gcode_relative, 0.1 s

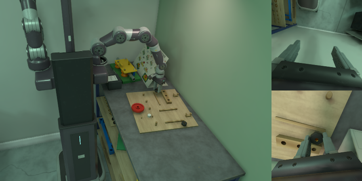R -11 -637 60, -1 0 -100, 93 36 0, 37. L 386 207 367, 0 0 -100, 0 100 0, 94. Base. Camera -1322 80 1082, 76 -31 -58, -32 -94 8

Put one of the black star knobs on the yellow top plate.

T1 G91 G1 X15.2 Y3.7 Z11.1 A-0.1 B0.0 C3.3 S0.0
